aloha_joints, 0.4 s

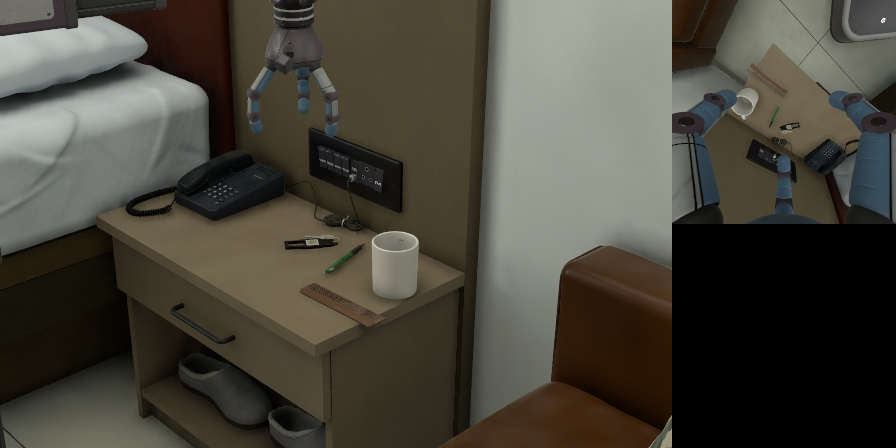R joints 60 104 88 0 -90 -115, 365 -549 845, 0 0 -100, 58 82 0, 113, tips 0 -66 147, 55 32 147, -55 32 147. Torso joints 611. Camera -1244 -699 1431, 90 5 -43, 5 -100 -1
[1.048, 0.104, 0.088, -0.004, -1.571, -2.007, 0.80, 0.000, -0.066, 0.147, 0.055, 0.032, 0.147, -0.055, 0.032, 0.147, 0.611]

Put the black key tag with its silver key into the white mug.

[0.918, 0.123, 0.107, 0.000, -1.567, -0.997, 0.58, 0.000, -0.054, 0.147, 0.039, 0.022, 0.146, -0.039, 0.022, 0.146, 0.611]
